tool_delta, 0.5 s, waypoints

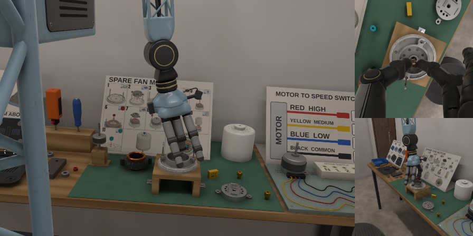R 26 370 850, 24 97 4, 30 -4 -95, 8, tips 0 -16 175, 30 99 175, 0 15 177, -30 103 173. Base. Camera 1285, 2 32 95, 100 -6 0

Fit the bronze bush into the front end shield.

R498499507501499500492t500510497i500500500m500484494r500505497 B500500500
